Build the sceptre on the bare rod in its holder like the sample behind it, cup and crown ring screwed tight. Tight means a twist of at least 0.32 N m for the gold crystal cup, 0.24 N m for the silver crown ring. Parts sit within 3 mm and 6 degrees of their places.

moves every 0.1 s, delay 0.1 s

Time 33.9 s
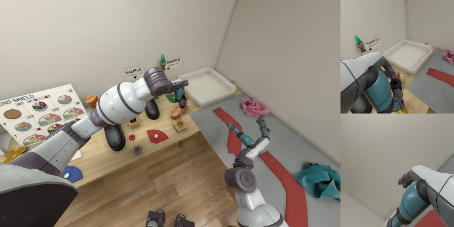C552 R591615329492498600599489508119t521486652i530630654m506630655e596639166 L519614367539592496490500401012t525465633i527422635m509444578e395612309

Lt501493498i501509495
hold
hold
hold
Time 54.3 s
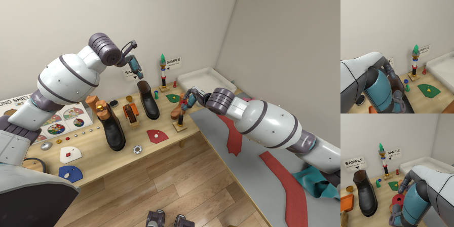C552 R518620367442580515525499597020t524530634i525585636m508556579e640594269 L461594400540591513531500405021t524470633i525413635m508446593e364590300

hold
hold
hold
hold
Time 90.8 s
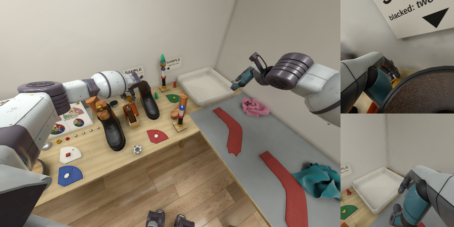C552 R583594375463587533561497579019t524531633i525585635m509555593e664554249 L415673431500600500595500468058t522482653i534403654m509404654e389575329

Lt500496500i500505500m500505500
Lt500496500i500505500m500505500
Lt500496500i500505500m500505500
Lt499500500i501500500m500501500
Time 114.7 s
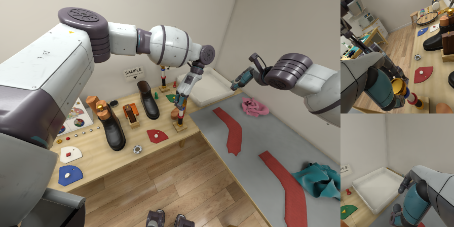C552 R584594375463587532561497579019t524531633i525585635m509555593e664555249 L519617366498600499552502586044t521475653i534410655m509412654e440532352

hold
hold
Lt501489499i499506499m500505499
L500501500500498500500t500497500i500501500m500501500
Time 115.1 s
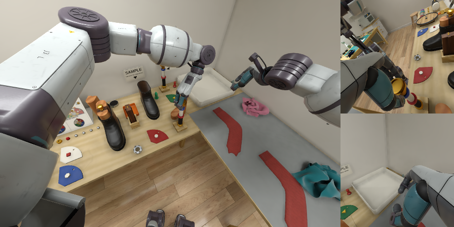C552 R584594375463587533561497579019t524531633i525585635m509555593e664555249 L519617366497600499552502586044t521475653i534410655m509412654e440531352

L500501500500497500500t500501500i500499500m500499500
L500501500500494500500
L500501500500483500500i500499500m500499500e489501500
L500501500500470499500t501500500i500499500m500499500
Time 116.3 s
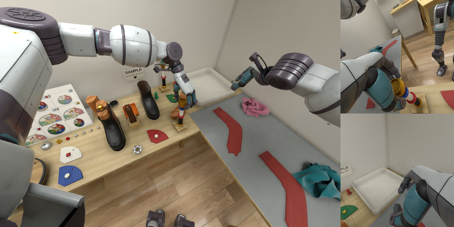C552 R584594375463587532561497579019t524531633i525585635m509555593e665555249 L520618366498600498420500560057t521481653i534404655m509404655e405529344

L500499500501461497500
L500499500501473497500e490471491
L501498500501484498500
L500499500501490499500
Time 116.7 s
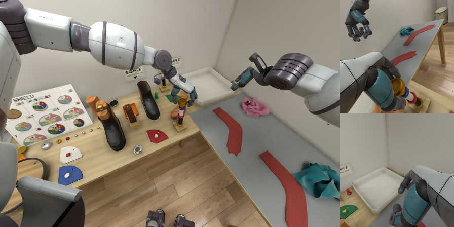C552 R584594375463587533561497579019t524531633i525585635m509555593e664555249 L520617366501600498400501510056t522480653i534405655m509404655e396518339

L500500500501492499500
L500500500500492499500
L500500500500491500500
L500500500500491500500
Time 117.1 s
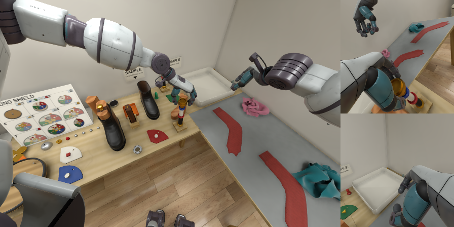C552 R584594375463587532561497579019t524531633i525585635m509555593e664555249 L520617366502600499400502496056t522480653i534405655m509404655e397511338

L500499500501491500500
L500500500501492500500e517470498
L501499500501492500500
L500500500500491500500
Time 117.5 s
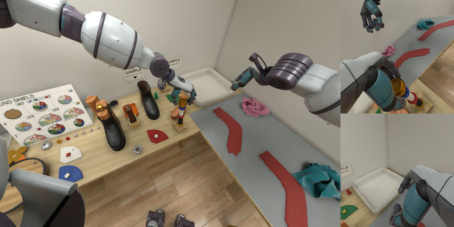C552 R584594375463587533561497579019t524531633i525585635m509555593e664555249 L520617367502600500401502483056t522480653i534405655m509404655e402501337

L499499500500491500500e529465496
L499499501500491500500e520474496
L500500498499490501500e500497499
L500501498499488501500
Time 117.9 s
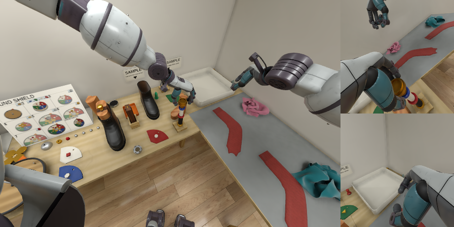C552 R583594375463587533561497579019t524531633i525585635m509555593e664555249 L519617367503600500404502471056t522480653i534405655m509404655e412488336

L499500501501485500500
L498500502501484499500e468541502
L499499502501484499500
L502499500501485499500
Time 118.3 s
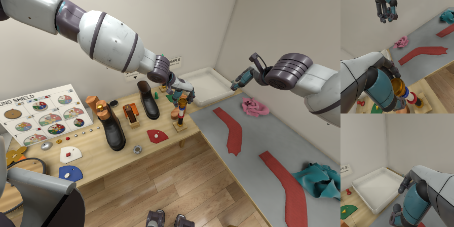C552 R584594375463587532561497579019t524531633i525585635m509555593e665555249 L519618366502600500412501453056t522480653i534405655m509404655e401501337

L502500499500485500500
L501500500500483500500
L500500500501472500500e502520506
L499502500501459500500e515521512
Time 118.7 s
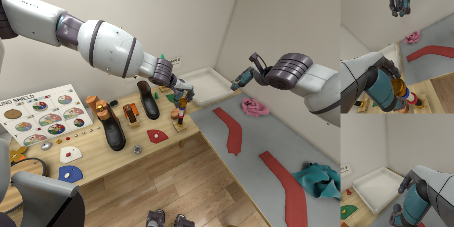C552 R583594375463587533561497579019t524531633i525585635m509555593e664555249 L519617367502600500425502434056t522480653i534405655m509404655e397510338

L501500500501450499500e530517517
L502500500501445500500e546513521
L502500500501441500500e558511522
L501501499501440501500e564512521
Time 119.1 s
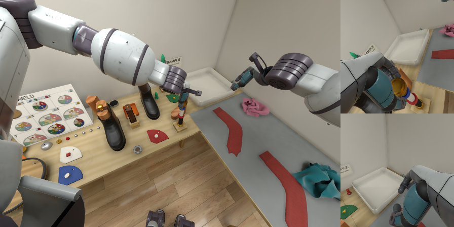C552 R584594375463587533561497579019t524531633i525585635m509555593e665554249 L519617367503600502482502402056t522480653i534405655m509404655e407517343

L500501499500440502500e563516518
L500501499500440502500e558520514
L500502498500440502500e557505509
L500501498499440502500e559481503
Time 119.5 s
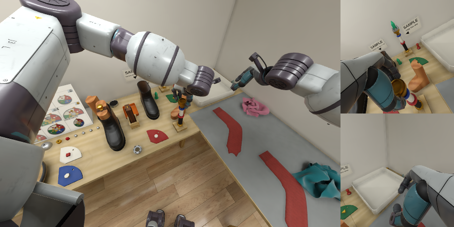C552 R583594375463587532561497579019t524531633i525585635m509555593e664554249 L518617367502600503562501422056t521480653i534405655m509404655e428524350

L501499499499453502500e548470499
L502498499500475502500
hold
hold
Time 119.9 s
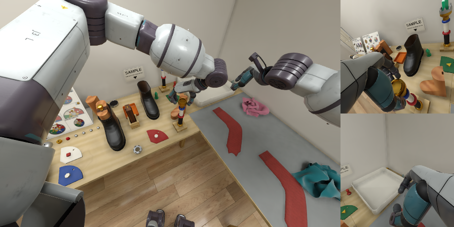C552 R583594375463587532561497579019t524531633i525585635m509555593e664555249 L518617367498600503597503474056t521480653i534405655m509404655e445517351

hold
hold
hold
Lt500498500i500503500m500502500
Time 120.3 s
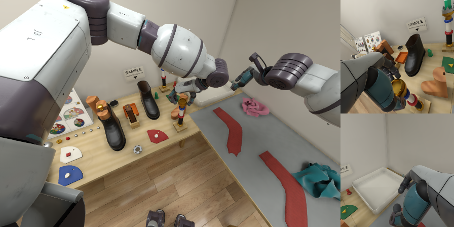C552 R584594375463587533561497579019t524531633i525585635m509555593e665555249 L519617367498600503597503475056t521480653i534405655m509404655e446517351

Lt500495500i500506500m500505500
Lt500495500i500506500m500505500
Lt500501500i500506500m500505500
L500500500500501500500t500502500i500501500m500505500
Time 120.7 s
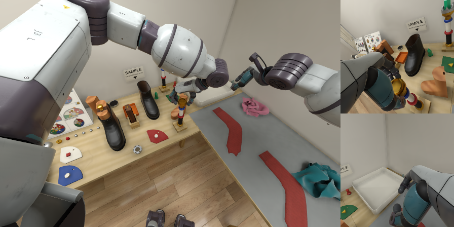C552 R584594375463587533561497579019t524531633i525585635m509555593e664555249 L519617366497600503597503474048t522477653i534409655m509408655e446517351

Lm500505500
L500500500500501500500m500505500
L500500500500501500500t500495499i500504499m500501499
L500501500500502500500t500488498i499507498m500503498
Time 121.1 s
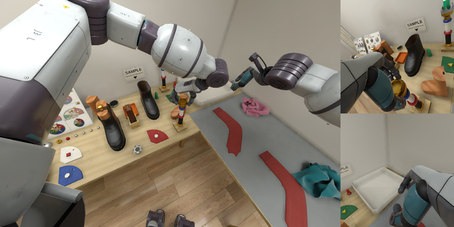C552 R584594375463587533561497579019t524531633i525585635m509555593e664555249 L519617366497600503596503473048t522480654i534410655m509413655e446517351

L500501500500503500500t501483497i499509498m500506497
L500500500500504500500t501482497i499509498m500508497
L500500500500507500500m500508498
L500500500500518500500e493490498
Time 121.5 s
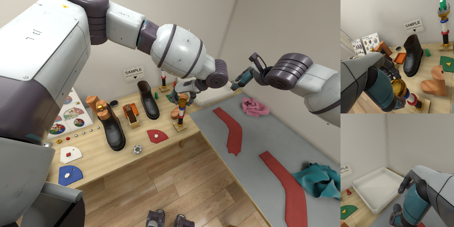C552 R584594375463587533561497579019t524531633i525585635m509555593e664555249 L519617367498600503595503470045t522477653i534412654m509413654e446517351

L500499501500530500500
L500500500500544499500e475481495
L499500500500554499500
L499500500500559500500e453480490
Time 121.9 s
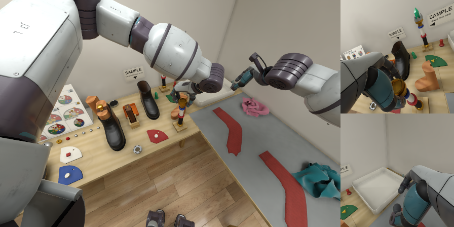C552 R584594375463587533561497579019t524531633i525585635m509555593e664555249 L519618367499600503576503436044t522477653i534413654m509413654e440512349

L499500500500560500500e446483487
L500500500500560499500e440488484
L500500499499559498500e437492481
L499500499499557498500
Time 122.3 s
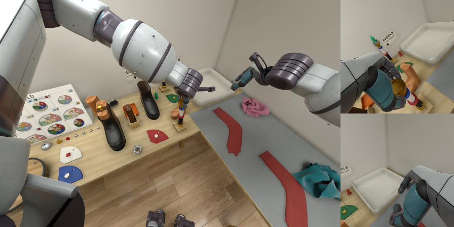C552 R584594375463587533561497579019t524531633i525585635m509555593e664555249 L519617367501600502503502400044t522477653i534413654m509413654e421504345

L499500500500554498500e456488481
L499500500500546498500
L499500500499537499500
L500500500498531499500
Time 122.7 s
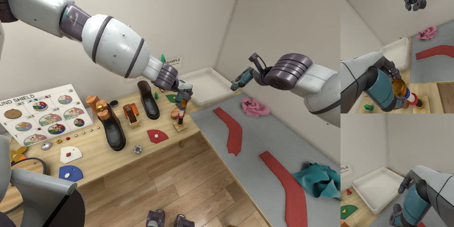C552 R584594375463587532561497579019t524531633i525585635m509555593e665555249 L520618367503600501434503425044t522477653i534413654m509413654e406499338

L500501500498530499500e526462494
L499500500499524500500e525470496
L499500501499515500500e516483498
L500500502499509500500e505495500
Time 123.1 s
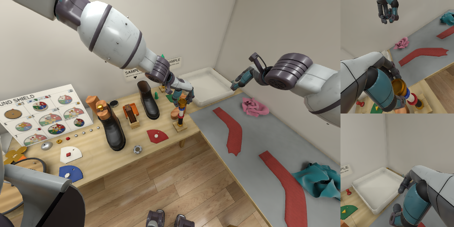C552 R584594375463587533561497579019t524531633i525585635m509555593e664555249 L519618366504600499409503458044t522478653i534413654m509413654e411488336

L499500502500507500500t499483497e499503501
L500501500499507500500e491510502
L501500500500508500500
L501500500500508500500
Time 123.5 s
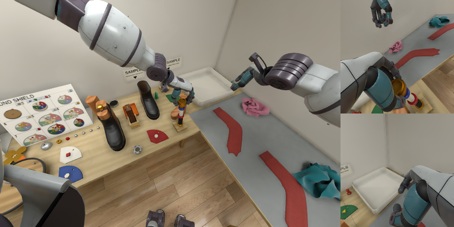C552 R583594375463587532561497579019t524531633i525585635m509555593e664555249 L519617366504600498405503469044t522478653i534413654m509413654e410489336

L499501500500508500500
L499501500500507500500
L500501500499507500500
L500501499499508500500
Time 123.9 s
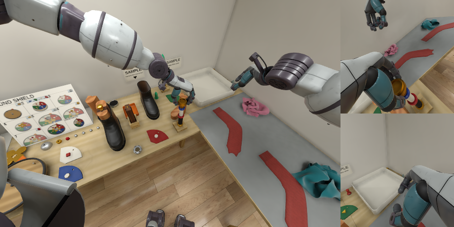C552 R584594375463587533561497579019t524531633i525585635m509555593e665554249 L520617366504600498402503479044t521477653i534413654m509413654e401502337

L500501499500508500500
L500501500500508500500
L500501500500508500500
L500501500500507500500
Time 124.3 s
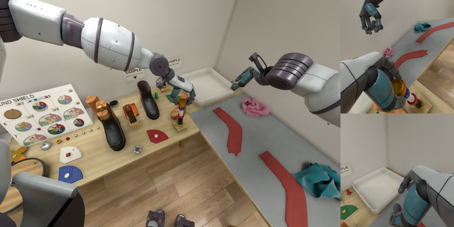C552 R584594375463587533561497579019t524531633i525585635m509555593e664554249 L520617366504600498401503490044t521477653i534413654m509413654e396512338

L500501500500510500500
L500501500499519501500e499529504
L500501500499529501500
L500502500500535500500e514533510
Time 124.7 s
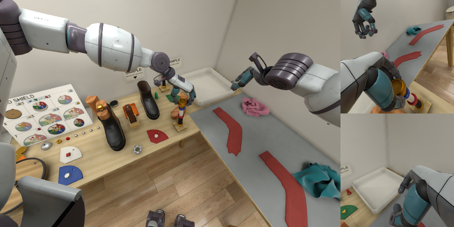C552 R584594375463587533561497579019t524531633i525585635m509555593e664555249 L519617366503600497400503507044t521477653i534413654m509413654e394521339

L501502500500541500500
L501502499500549501500e541522519
L501502499499556502500e554516522
L501502500500559502500e562509521
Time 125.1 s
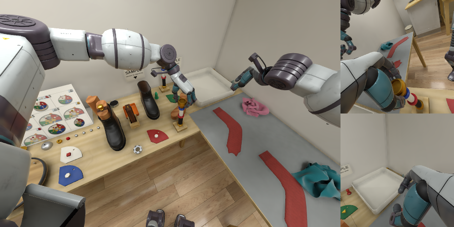C552 R584594376463587533561497579019t524531633i525585635m509555593e665555249 L519617366503600496421504561044t521477653i534413654m509413654e403534344

L502502500500560502500e564504518
L501501500500560502500e564499514
L500501499500560503500t501483498e560496511
L500501500501560503500e555485507
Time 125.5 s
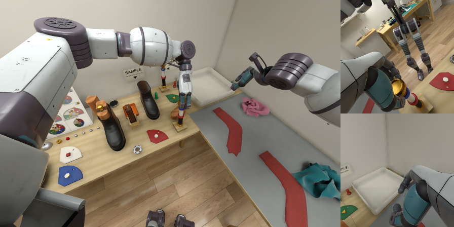C552 R583594375463587532561497579019t524531633i525585635m509555593e664555249 L519617366501600496492504600044t521477653i534413654m509413654e426536350

L500501500501546503500
L500500500501523503500
L499501500501506502500
hold
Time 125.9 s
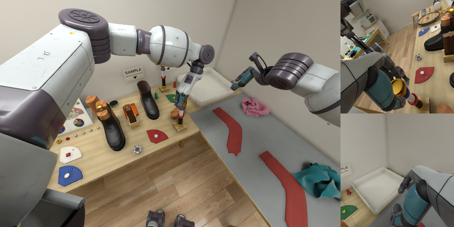C552 R583594375463587533561497579019t524531633i525585635m509555593e664554249 L519617366498600497552504586044t521477653i534413654m509413654e440532352

hold
hold
hold
L501501500500499501500t501491499i499504500m500504499e501497499
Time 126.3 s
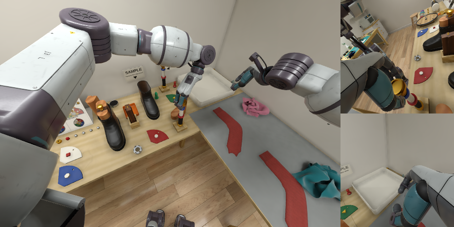C552 R584594375463587533561497579019t524531633i525585635m509555593e664554249 L519617366497600498552503585044t521477653i534413654m509413654e441532352

L500501500500498500500t499500500i500501500m500501500e501497500
L500501501500496500500t500501500i500499500m500499500
L499501501500494500500
L500500501500483500500t501500500i500499500m500499500
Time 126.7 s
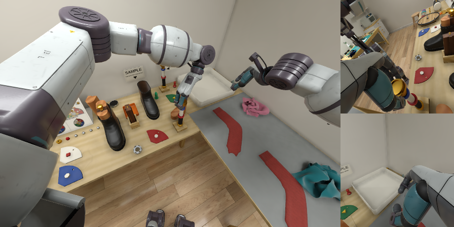C552 R584594375463587532561497579019t524531633i525585635m509555593e664555249 L519617366497600498550504587047t521480653i534412654m509413655e441531352

L500500500500470500500i500499500m500499500e480504498
L500501500500456500500t501504500i500495500m500495500e467504496
L499501501500446500500i500494500m500493500e454503493
L499501501500440499500t500502500e443503490
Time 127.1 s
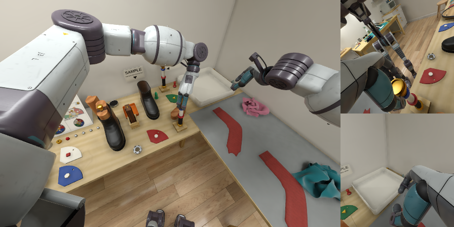C552 R583594375463587533561497579019t524531633i525585635m509555593e664554249 L519618366497600497514503599051t521481653i534409655m509410655e433533351

L499500501500439498500t500498500e437499485
L499499501500439498500t500497500e436493481
L499499500500440498500i500499500e441487479
L500499500500446498500
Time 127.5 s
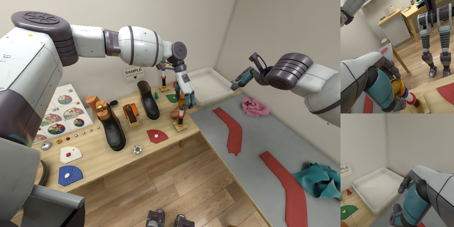C552 R584594375463587533561497579019t524531633i525585635m509555593e665554249 L520618366498600496435502576056t522481653i534405655m509404655e411532346

L500498500501453497500e464474482
L501498500501460497500
L500498500501473497500e490471491
L500500499500484498500
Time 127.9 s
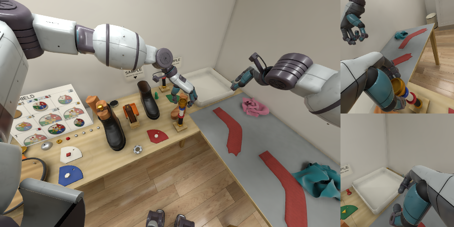C552 R584594376463587533561497579019t524531633i525585635m509555593e665555249 L520618367501600496401502517056t522480653i534404655m509404655e397521340

L500500501500489499500
L500499501500490500500
L500499500501490500500
L500500499501491500500
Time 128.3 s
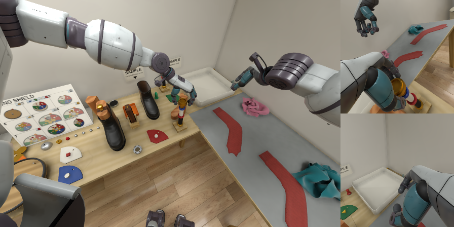C552 R584594375463587533561497579019t524531633i525585635m509555593e664554249 L520618366503600496400503497056t522480653i534404655m509404655e397513338

L500500500501491500500
L500500500500490500500e516470498
L501499500500490500500
L500499500500491500500
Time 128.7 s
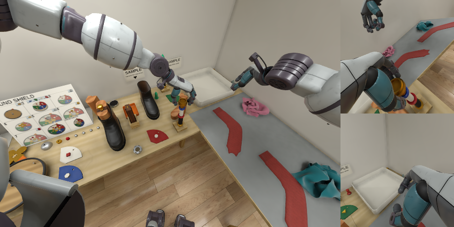C552 R584594375463587533561497579019t524531633i525585635m509555593e664555249 L520618366504600497401503483056t522480653i534404655m509404655e401503337

L499500500500491500500e529462496
L499500500500491500500e527467496
L500499500500491501500
L500501498500492501500e503495499
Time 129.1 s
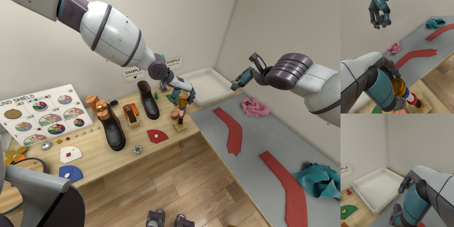C552 R583594375463587533561497579019t524531633i525585635m509555593e664554249 L519617367504600498405504470056t522480653i534404655m509404655e411489336

L501499500500492500500e486510500
L500500501500492500500e475524502
L499501501500492500500e473528502
L499501500500492500500
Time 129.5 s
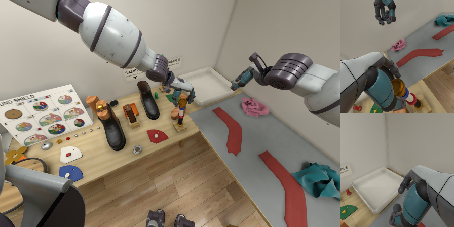C552 R584594376463587533561497579019t524531633i525585635m509555593e664555249 L520618367504600498409503459056t522480653i534404655m509404655e409492336

L500499500501492499500
L501500500501492500500
L500500500500492500500
L500499500500492500500
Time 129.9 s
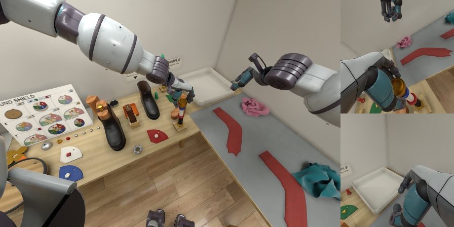C552 R584594376463587532561497579019t524531633i525585635m509555593e664555249 L520618367504600499414503449056t522480653i534404655m509404655e400502337

L500500500500492500500
L500501500500492500500
L500500501500492500500e496509501
L500501500500492500500
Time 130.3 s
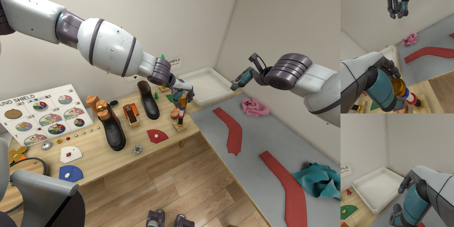C552 R584594376463587533561497579019t524531633i525585635m509555593e664555249 L520618367504600499420502439056t522480653i534404655m509404655e398507337

L500500500501488500500
L500500500501474500500e503518506
L500500500500459500500e516519512
L502500499500449500500e533516518
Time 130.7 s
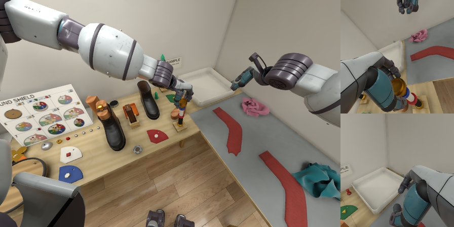C552 R584594375463587533561497579019t524531633i525585635m509555593e664555249 L519618367504600500435502424056t522480653i534404655m509404655e397512338

L502500500501443501500e549512522
L502500500501441501500e561510522
L501501499501440502500e565512521
L501500499500440502500e563516518
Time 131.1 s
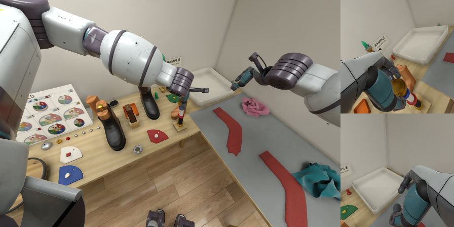C552 R584594375463587532561497579019t524531633i525585635m509555593e664555249 L519618367504600502507501400056t522480653i534404655m509404655e413518346

L500501499500440502500e559520514
L500501499499440503500e558504509
L501500499499441503500e561476502
L502499499499457502500e548469498
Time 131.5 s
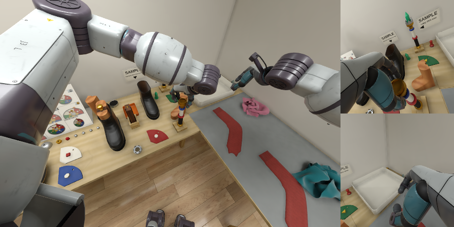C552 R584594375463587533561497579019t524531633i525585635m509555593e664554249 L518618366501600503580501439056t522480653i534404655m509404655e435523351

L502498499500479502500
L499500499
hold
hold
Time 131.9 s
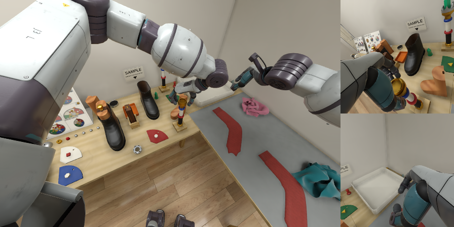C551 R583594375463587532561497579019t524531633i525585635m509555593e664555249 L519618366498600503597503475056t522480653i534404655m509404655e446516351

hold
hold
Lt500497500i500502500m500503500
Lt500495500i500505500m500505500
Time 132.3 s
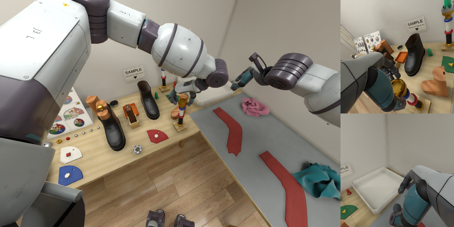C552 R584594375463587532561497579019t524531633i525585635m509555593e664555249 L519618366498600502597503474056t522480653i534404655m509404655e447516350

Lt500495500m500505500
Lt500495500i500505500m500505500
L500500500500501500500t500501500i500505500m500505500
Lt500497499i499501499m500501499
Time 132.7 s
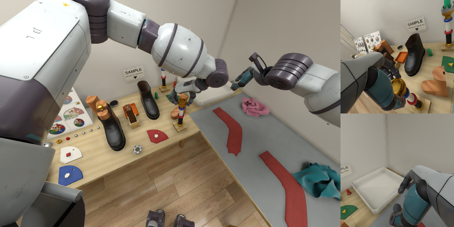C552 R584594375463587533561497579019t524531633i525585635m509555593e664555249 L519618366498600502597503474047t522477654i534409655m509410655e447516351

L500500500500501500500t500489498i499502499m500503498
L500500500500501500500t501482497i499504499m500505498
L500500500500502500500t501483497i499507499m500507498
L500500500500503500500t501484497i499508499m500508498
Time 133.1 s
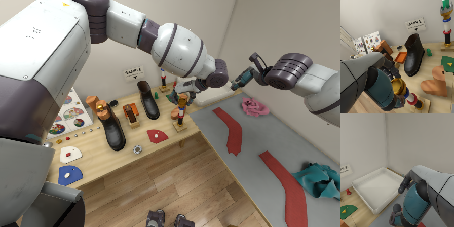C552 R584594375463587532561497579019t524531633i525585635m509555593e664555249 L519618366498600502596503473045t522475653i534410654m509410654e447516350

L500500500500504500500i499509499
L500499500500507500500
L500500500500517500500t500484497
L500500500500530500500e486485497
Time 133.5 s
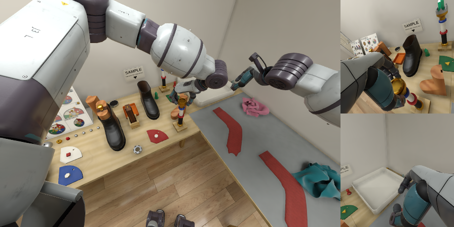C552 R584594375463587533561497579019t524531633i525585635m509555593e664555249 L519618367498600503594503467044t522475653i534410655m509411654e446515350

L500500500500544499500
L499500500500554499500e463478492
L499499500500559499500
L499500500500560499500e445483487
